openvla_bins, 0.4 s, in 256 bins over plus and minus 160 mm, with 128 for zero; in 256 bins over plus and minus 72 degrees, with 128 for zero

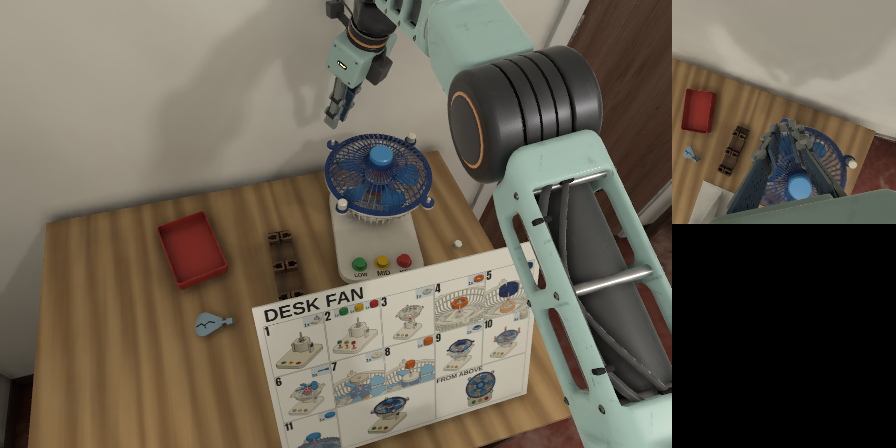R 3 -204 856, -24 43 87, 63 -61 48, 16. Base. Camera 807, 4 -58 -81

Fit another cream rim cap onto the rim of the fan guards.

127 140 143 128 128 128 0 128 128 128
